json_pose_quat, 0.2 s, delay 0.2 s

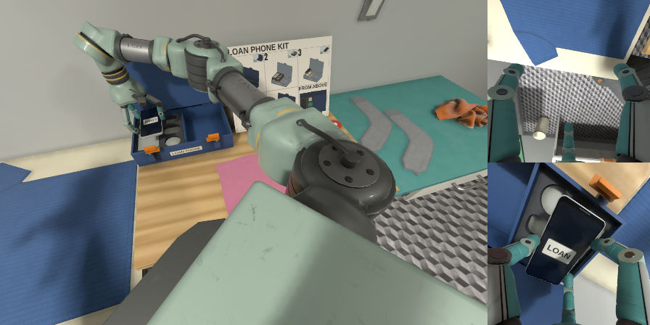R 630 -295 116, -5 -5 -100, 60 80 -7, 83, tips 0 -57 146, 39 23 146, -40 23 146. L 519 366 323, 0 0 -100, 0 -100 0, 142, tips 0 82 147, 71 -41 147, -71 -41 147. Base. Head -56 52. Camera 70 -61 547, 34 -51 -79, -83 -56 0
{"right": {"position": [0.630, -0.295, 0.116], "rotation": [0.014, -0.315, -0.949, 0.030], "gripper": 0.083, "thumb": [0.000, -0.057, 0.146], "index": [0.039, 0.023, 0.146], "middle": [-0.040, 0.023, 0.146]}, "left": {"position": [0.519, 0.366, 0.323], "rotation": [0.000, 1.000, 0.000, -0.001], "gripper": 0.142, "thumb": [0.000, 0.082, 0.147], "index": [0.071, -0.041, 0.147], "middle": [-0.071, -0.041, 0.147]}, "base": [0.000, 0.000, 0.000], "head": [-0.976, 0.913]}

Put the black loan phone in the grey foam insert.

{"right": {"position": [0.641, -0.287, 0.083], "rotation": [0.012, -0.339, -0.940, 0.031], "gripper": 0.068, "thumb": [0.000, -0.037, 0.145], "index": [0.033, 0.009, 0.144], "middle": [-0.036, 0.009, 0.144]}, "left": {"rotation": [0.001, 1.000, 0.000, -0.001]}, "head": [-0.975, 0.913]}
